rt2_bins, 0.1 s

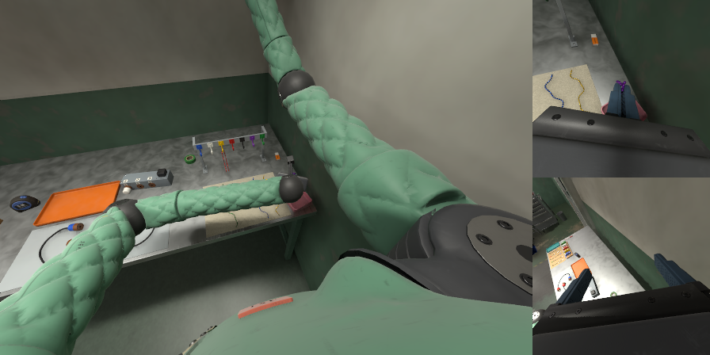R 1099 -190 706, 52 70 -50, 80 -60 0, 110. L 543 -356 157, 61 -52 -60, -65 -76 0, 3. Camera 138 -37 721, 60 -28 -75, -42 -91 0

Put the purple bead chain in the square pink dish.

0 128 128 128 128 128 128 0 121 123 126 128 128 126 255
